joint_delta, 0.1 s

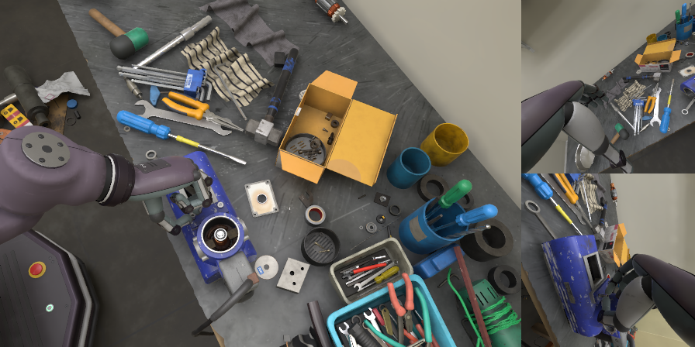R joints -18 18 -4 117 -93 35 51, 656 -204 114, 19 -54 -82, 94 35 -1, 0, tips 16 31 121, 17 51 123, 7 36 71, -9 34 62, -23 34 56. L joints -20 11 6 81 -36 63 29, 611 174 333, 0 0 -100, -100 0 0, 114, tips 15 24 137, 21 -109 141, 4 -109 140, -13 -110 136, -28 -111 118. Torso joints 278. Camera 622 -392 690, 26 33 -91, 87 -49 7

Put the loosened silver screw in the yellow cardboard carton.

R499499501498504501495500t500502499i500497499m500500500r500500499l500500500
